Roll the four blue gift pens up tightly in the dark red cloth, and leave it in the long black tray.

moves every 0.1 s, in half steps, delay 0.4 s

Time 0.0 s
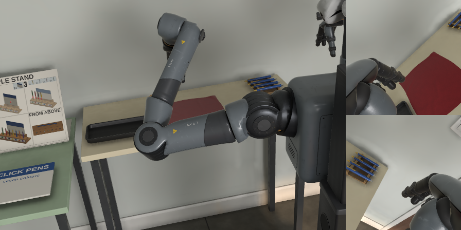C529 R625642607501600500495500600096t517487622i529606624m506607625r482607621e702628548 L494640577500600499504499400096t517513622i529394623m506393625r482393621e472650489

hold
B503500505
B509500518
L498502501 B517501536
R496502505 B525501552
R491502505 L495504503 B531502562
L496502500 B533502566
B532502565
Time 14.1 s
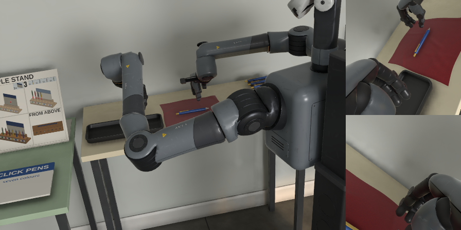C529 R508688633496598521485478596022t517528624i525566625m506566624r487540567e603629601 L452672582497600492463492407030t517477624i526430625m506430625r487460566e465655485

R610506552502496499500
R610504552502498499500
R611504551503498501500
R610502552
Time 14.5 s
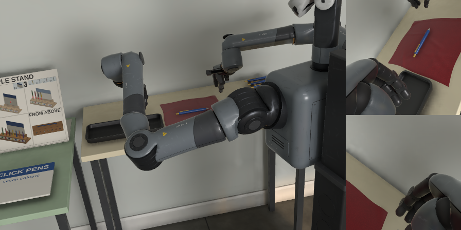C529 R533688644496597522483477596022t517528624i525566625m506566624r487540567e627627608 L452672582497600492463492407030t517477624i526430625m506430625r487460566e466654485

R607502552500498500500
R599502547502496499500
R581502537
R559502527
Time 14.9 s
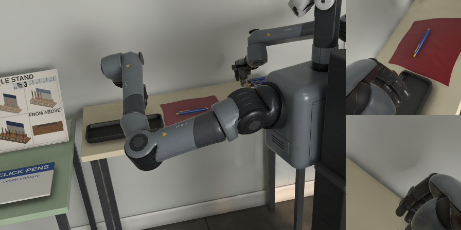C529 R556689656495597524481475595022t517528624i525566625m506566624r487540567e650625607 L452672582497600492463492407030t517477624i526430625m506430625r487460566e466654485

R530502514
hold
hold
hold
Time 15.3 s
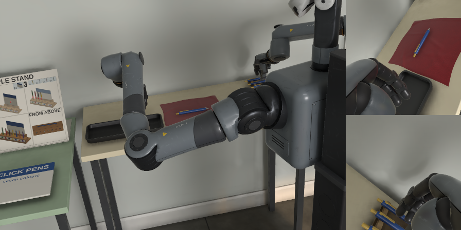C529 R578689666495597525479474594022t517528624i525566625m506566624r487540567e667623601 L452672582497600492463492407030t517477624i526430625m506430625r487460566e466654485

R501516497
R502536496
R501544497500498500500
R499540498
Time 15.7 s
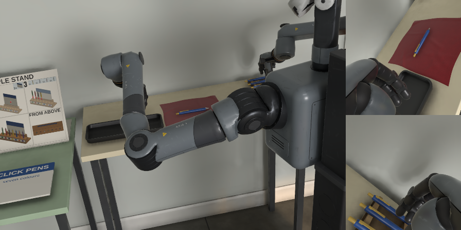C529 R582689668495597525479475594022t517528624i525566625m506566624r487540567e669622599 L452672582497600492463492407030t517477624i526430625m506430625r487460566e466654485

R499534498
R502526499
R500514500
R500504500
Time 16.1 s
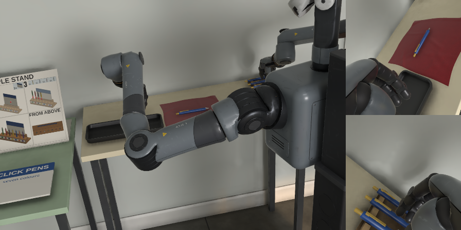C529 R582696667495597525478475594022t517528624i525566625m506566624r487540567e669625600 L452672582497600492463492407030t517477624i526430625m506430625r487460566e466654485

hold
hold
Rt500507500i500495500m500496500
hold
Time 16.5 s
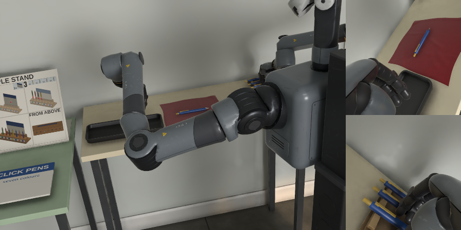C529 R582701667494597525478474594022t517528624i525566625m506566624r487540567e668627601 L452672582497600492463492407030t517477624i526430625m506430625r487460566e466654485

Rt500507500i500495500m500496501
Rt500506500i499495500m500496501
Rt500502500i499495500m500495500
Rt500502499i500498499m500498499
Rt501507497i500497498m500498498r500500499
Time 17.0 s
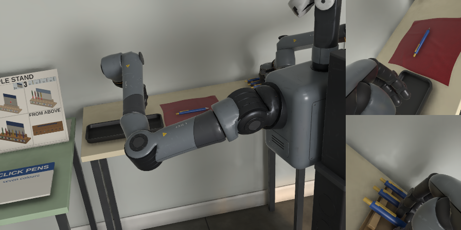C529 R582701667494597525478474594012t517534624i525562625m506563624r487540567e668627601 L452672582497600492463492407030t517477624i526430625m506430625r487460566e466654485

Rt502512496i500496498m500497498r500500497
Rt502513496i500495499m500495498
Rr500500497
Rt501511497r500500497
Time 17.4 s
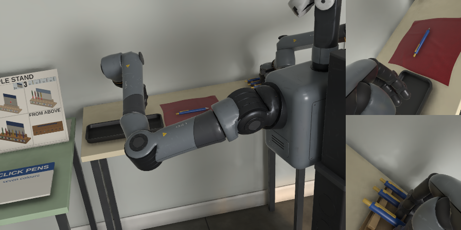C529 R582701667494597525478474594009t516534624i525560625m506560625r487540567e668627601 L452672582497600492463492407030t517477624i526430625m506430625r487460566e466654485

Ri500494498r500500497
Rr500500497
hold
R499488498r500501497
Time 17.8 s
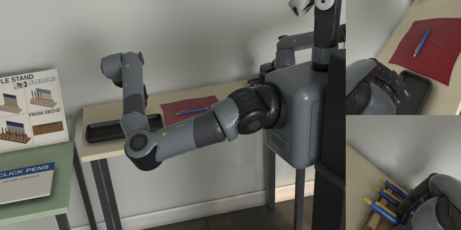C529 R582701667494597525478474594008t517536624i525560625m506560625r487540563e668627601 L452672582497600492463492407030t517477624i526430625m506430625r487460566e466654485

R496466498
R478448488
R452440471500502500500r500501499
R422454454
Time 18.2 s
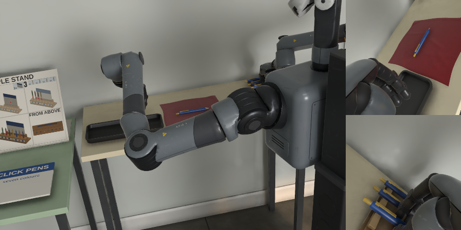C529 R582701667494597525478474594008t516536624i525560625m506560625r487540560e668627601 L452672582497600492463492407030t517477624i526430625m506430625r487460566e466654485

R397478439497502499500
R384496430497504499500r500501499
R383500429497504499500 L500500500
R383500429497504499500
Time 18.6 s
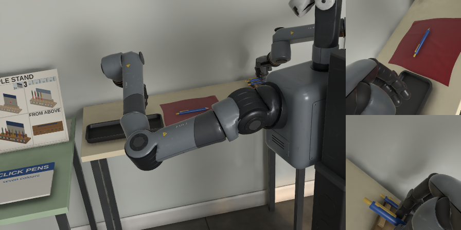C529 R577691664494597525479474594008t516536624i525560625m506560625r487541558e666624601 L452672582496600492463491407030t517477624i526430625m506430625r487460566e466654485

R383500429
R383498429498502501500
R383498429497502499500
R386500429497504499500 L501500502
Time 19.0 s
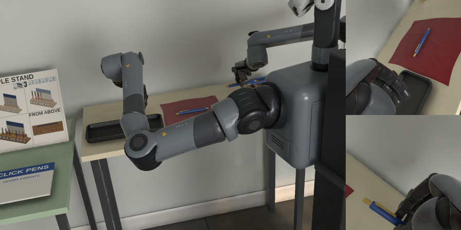C529 R553689650495597523481476595008t516536624i525560625m506560625r486543557e648626607 L452672582497600492463491407030t517477624i526430625m506430625r487460566e466654485

R385500428 L500500500
R392506435500502500500
R409520448498502501500
R439538469
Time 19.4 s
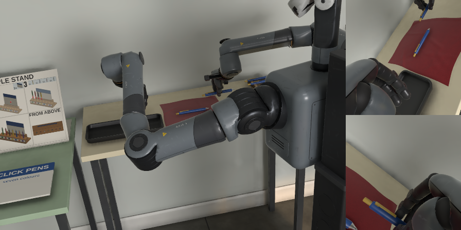C529 R524689632497598521483478596008t516536624i525560625m506560625r486543556e622629607 L452672582496600492463491407030t517477624i526430625m506430625r487460566e466654485

R472558496
R493560516 L504498502
R500540523
R500520519500500500500
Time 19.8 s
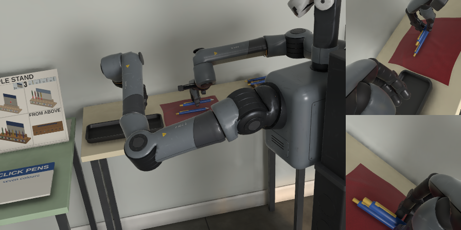C529 R502692619497598520485479597008t516536624i525560625m506560625r486543556e597631597 L452672582497600492463492407030t517477624i526430625m506430625r487460566e466654485

L499500498
hold
R500498500
hold
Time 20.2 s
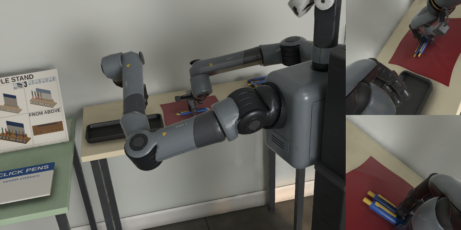C529 R500702622497598520486479597008t516536624i525560625m506560625r486543556e592637594 L452672582497600492463491407030t517477624i526430625m506430625r487460566e466654485

Rt501506498i500497499m500498499
Rt500499500i500499500m500499500
Ri500501500m500501500
Rt500499500i500502500m500502500
Rt500499500i500503500m500503500
Rt500498500i500503500m500503500
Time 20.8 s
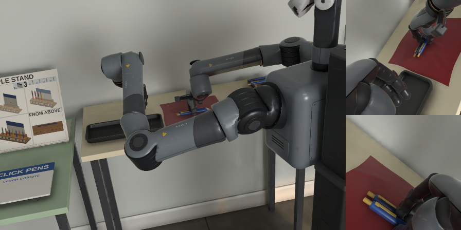C529 R500702622497598521486479597008t516535624i525560625m506560625r486543556e592637593 L452672582497600492463492407030t517477624i526430625m506430625r487460566e466654485

Rt500494500i500504500m500504500r500499504
Rm500502500r500499505
Rr500499505
Rr500499505
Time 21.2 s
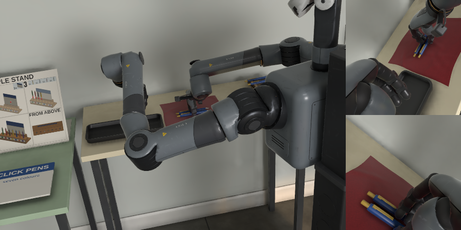C529 R500702622497598521486479597013t516533624i525562625m506563625r486543556e592637593 L452672582497600492463492407030t517477624i526430625m506430625r487460566e466654485

Rt501499500r500499505
Rr500499504
hold
Rr500500501
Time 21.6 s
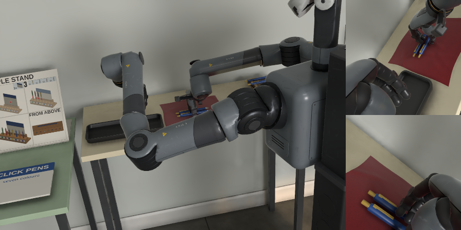C529 R500702622497598521486479597021t516528624i525566625m506565625r487541562e592637593 L452672582497600492463492407030t517477624i526430625m506430625r487460566e466654485

R502488499
R503466501
R515444509
R534430521e542468530
R560440540501498502500e568472542
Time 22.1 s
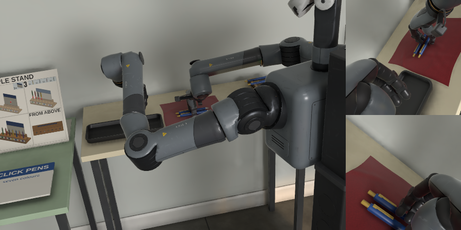C529 R500702622497598521486479597021t517528624i525566625m506565625r487540566e592637593 L452672582497600492463492407030t517477624i526430625m506430625r487460566e466654485

R585470558503496501500e590482548
R603492568
R607500571502498499500
R606504569
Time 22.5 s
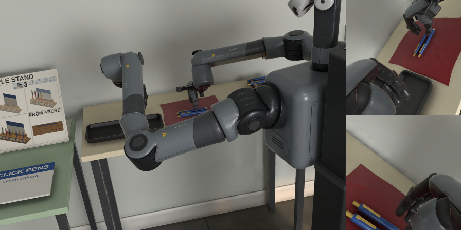C529 R503691625497598521486479597021t517528624i525566625m506565625r487540566e597631597 L452672582497600492463492407030t517477624i526430625m506430625r487460566e466654485

R603502568500498500500
R604504570502496499500
R607504571503496501500
R606504569
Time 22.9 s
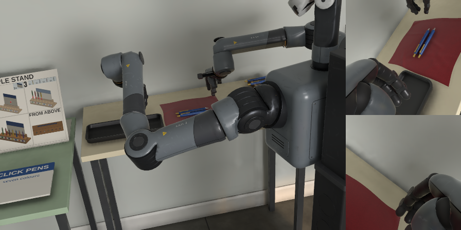C529 R524688639496597523483477596021t517528624i525566625m506565625r487540566e619628606 L452672582497600492463492407030t517477624i526430625m506430625r487460566e466654485

R604502570503498501500
R603502568502496499500
R602502566
R591502559503498501500
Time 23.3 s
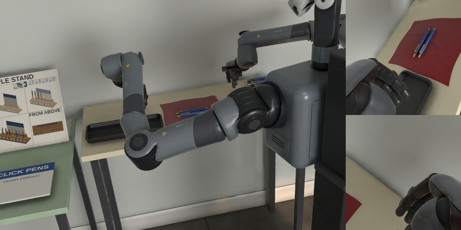C529 R544688652496597523481476595021t517528624i525566625m506565625r487540566e641626608 L452672582497600492463492407030t517477624i526430625m506430625r487460566e466654485

R569502547
R541500529
R516498511 L499500498
R503500501
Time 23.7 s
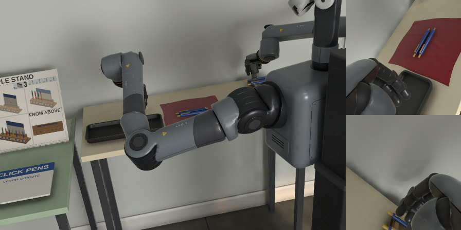C529 R570689669495597524479475595021t517528624i525566625m506565625r487540566e659624604 L452672582497600492463492407030t517477624i526430625m506430625r487460566e466654485

hold
hold
R500518500
R500538500
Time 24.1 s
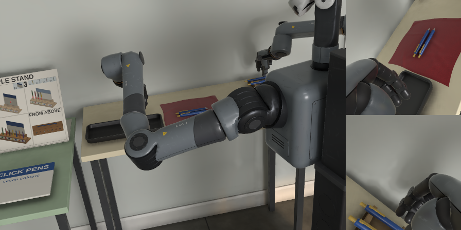C529 R580689676494597525478474594021t517528624i525566625m506565625r487540566e665624602 L452672582497600492463492407030t517477624i526430625m506430625r487460566e466654485

R500544500
R500540500
R500534500
R500524500
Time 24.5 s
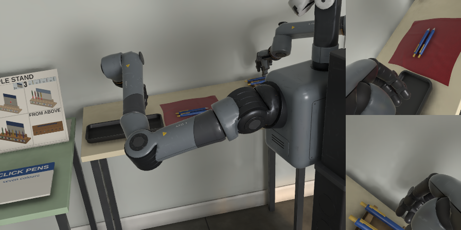C529 R580691676494597525478474594021t517528624i525566625m506565625r487540566e665624602 L452672582497600492463492407030t517477624i526430625m506430625r487460566e466654485

R499512498
hold
hold
R500502500
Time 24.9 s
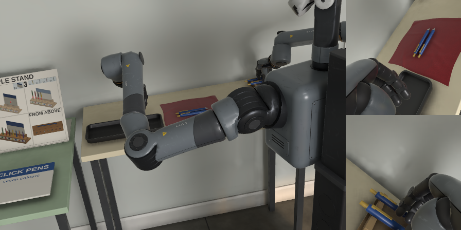C529 R580700676495597525478474594021t517528624i525566625m506565625r487540566e664628603 L452672582497600492463491407030t517477624i526430625m506430625r487460566e466654485

Rt500503500i500496500m500497500
Rt500505500i499494500m500495500
Rt500505500i499494500m500495500
Rt500505500i499494500m500494500
Rt500505500i499494500m500494500
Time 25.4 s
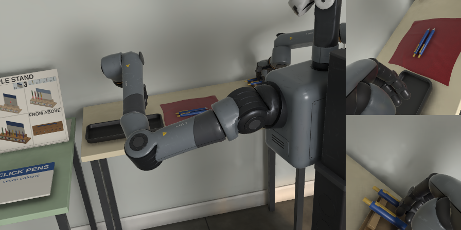C529 R580701676494597525478474594021t517528624i525566625m506565625r487540566e663629603 L452672582497600492463492407030t517477624i526430625m506430625r487460566e466654485

Rt500501499i500498499m500499499
Rt500505498i500497498m500498498r500500499
Rt501510497i500496498m500497498r500500497
Rt501512496i500495498m500496498
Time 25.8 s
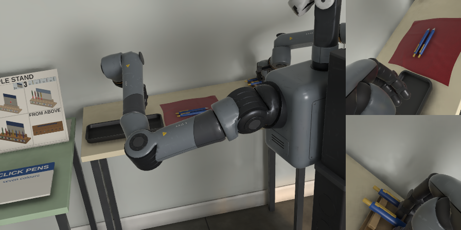C529 R580701676494597525478474594010t517533624i525559625m506560625r487540566e663629603 L452672582497600492463492407030t517477624i526430625m506430625r487460566e466654485

Rt501511497r500500497
Ri500494498m500495498r500500497
hold
R500496500r500500497
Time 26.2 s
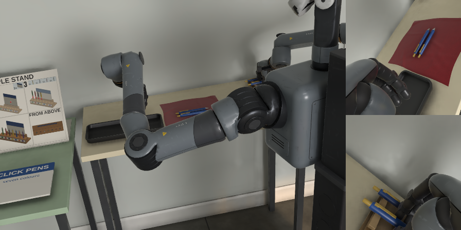C529 R580701676494597525478474594008t517534623i525559625m506559624r487540565e663629603 L452672582497600492463491407030t517477624i526430625m506430625r487460566e466654485

R499480498
R494458494r500501497
R474444481
R451444462
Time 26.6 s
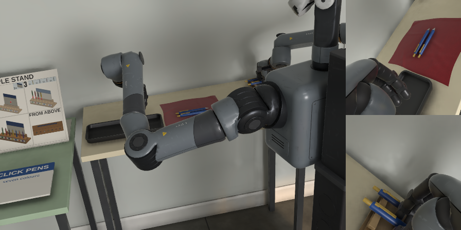C529 R580701676494597525478474594008t517534623i525558624m506559624r487540562e663629603 L452672582497600492463492407030t517477624i526430625m506430625r487460566e466654485

R427464442497502499500r500501498
R407486426
R401498420497502499500
R401500420497504499500
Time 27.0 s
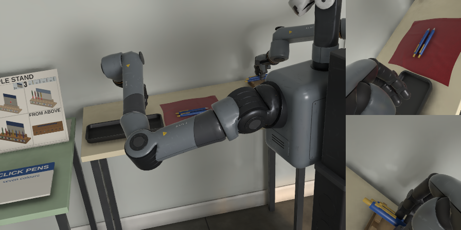C529 R576692673494597526479474594008t517534623i525558624m506558624r487541558e664626603 L452672582497600492463491407030t517477624i526430625m506430625r487460566e466654485

R401500420
R401500420499502498500
R401500420497504499500
R403500419497504499500
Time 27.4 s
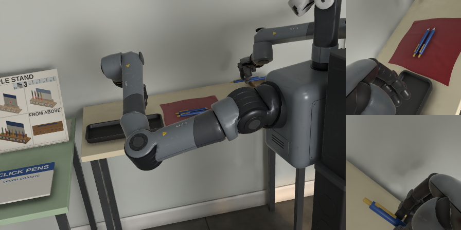C529 R556689657495597524480476595008t517534623i525558624m506558624r486542556e653626606 L452672582497600492463491407030t517477624i526430625m506430625r487460566e466654485

R402500417
R403500419497502499500
R403498419
R404500420498502501500e399512461
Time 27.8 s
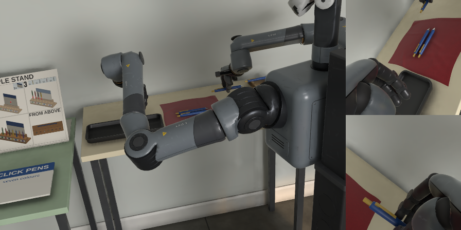C529 R535689639496597522483477596008t517534623i525558624m506558624r486542556e632627608 L452672582496600492463491407030t517477624i526430625m506430625r487460566e466654485

R417512434498502501500e412520456 Le499504503
R435528451500502500500e430526459
R463548478e456530471
R487560501e482530485
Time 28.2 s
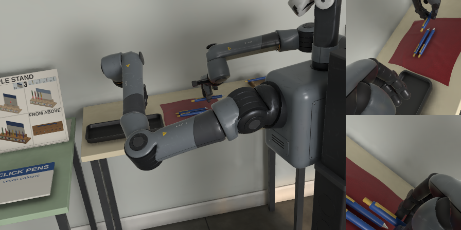C529 R513689621497598521484479596007t517534623i525558624m506558624r486542556e609629603 L452672582496600492463491407030t517477624i526430625m506430625r487460566e466654485

R498548520 L502500503
R500530526
R498514527
R496504524 L501500497
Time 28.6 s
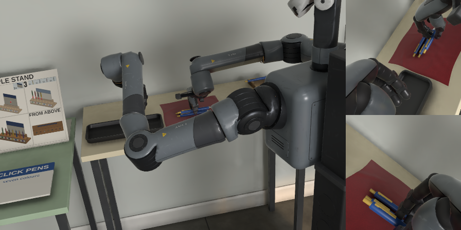C529 R501695612498598521485479597007t517534623i525558624m506558624r486542556e593634595 L452672582497600492463492407030t517477624i526430625m506430625r487460566e466654485

R498500515
hold
hold
Rt502511497m500496499r500501500
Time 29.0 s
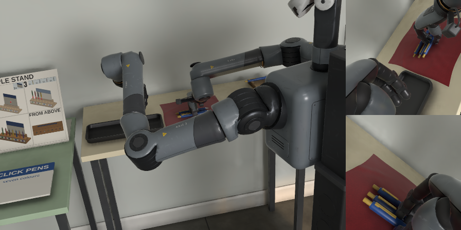C529 R501702618497598521485479597007t517534623i525558624m506558624r486542556e593638594 L452672582497600492463491407030t517477624i526430625m506430625r487460566e466655485

hold
hold
Rt501508498i500496499m500497499
Rt500503499i500499499m500499499
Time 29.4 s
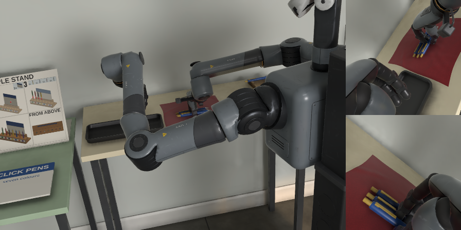C529 R500702619497598521485479597007t517534623i525558624m506558624r486542556e593638594 L452672582497600492463492407030t517477624i526430625m506430625r487460566e466655485

Rt500499500i500501500m500501500
R500500500t500499500i500501500m500501500
Rt500498500i500502500m500502500
Rt500498500i500502500m500503500
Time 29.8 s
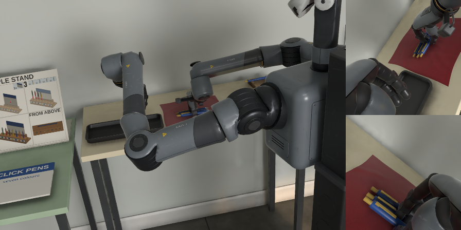C529 R500702619497598521485479597008t517534624i525559625m506559625r486543556e593638594 L452672582497600492463492407030t517477624i526430625m506430625r487460566e466655485

Rt500495500i500505500m500506500r500499502
Rt500496500r500498505
Rm500503500r500497507
Ri500502500r500498506
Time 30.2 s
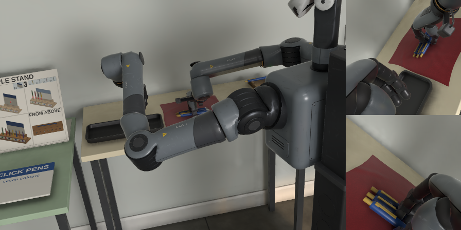C529 R500702619497598521485479597012t517532624i525560624m506560625r486543556e593638594 L452672582497600492463492407030t517477624i526430625m506430625r487460566e466655485

Rr500499505
Rr500500503
R500496500
R503476501r500500501
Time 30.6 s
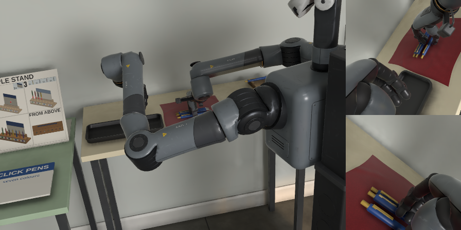C529 R500702619497598521485479597020t517529624i525565625m506566625r487540562e593638594 L452672582497600492463492407030t517477624i526430625m506430625r487460566e466655485

R508452505
R525434522
R548430541
R574454563500498500500
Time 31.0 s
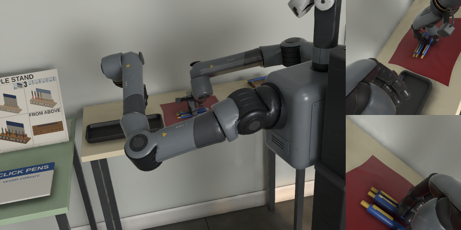C529 R500702619497598521485479597021t517528624i525566625m506566625r487540566e593638594 L452672582497600492463492407030t517477624i526430625m506430625r487460566e466655485

R595484578e598492545
R604500584503498501500
R602502585503496501500
R598504583
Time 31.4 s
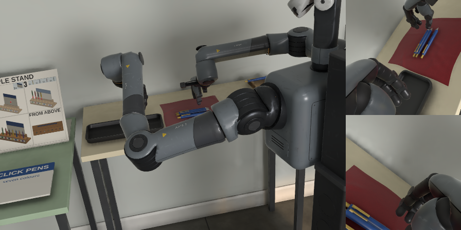C529 R508688625497598521485478596021t517528624i525566625m506566625r487540566e600631599 L452672582497600492463492407030t517477624i526430625m506430625r487460566e466655485

R600502582502498499500 L499500498
R601502584503496501500
R602504585
R602502585503498501500
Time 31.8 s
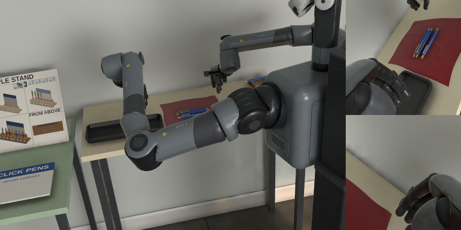C529 R530688644496597522483477596021t517528624i525566625m506566625r487540566e622629607 L452672582497600492463492407030t517477624i526430625m506430625r487460566e466655485

R601502584
R600502582502498499500
R595502578502496499500
R577502563
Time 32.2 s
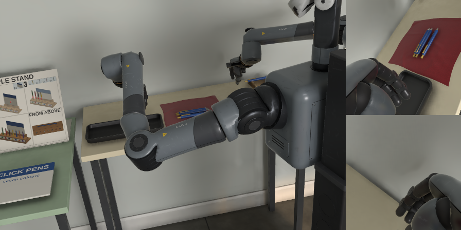C529 R552689663495597524481476595021t517528624i525566625m506566625r487540566e643627608 L452672582497600492463492407030t517477624i526430625m506430625r487460566e466655485

R554502546501500502500
R526500524501500502500
R509498506
hold
